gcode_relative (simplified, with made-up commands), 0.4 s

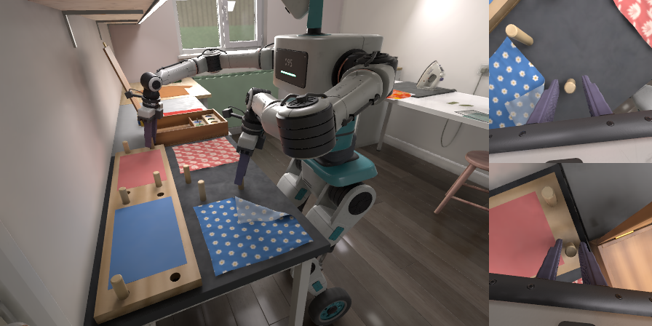R 621 -326 53, 21 -11 -97, -43 -90 0, 32. L 338 69 48, 21 -12 -97, -50 -87 0, 45. Base. Camera 523 722 475, -26 -84 -49, -95 31 -3

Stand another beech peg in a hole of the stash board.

T1 G91 G1 X0.0 Y-0.2 Z-0.3
T2 G91 G1 X-0.3 Y0.1 Z-0.3 A0.0 B0.0 C0.0 S14.5
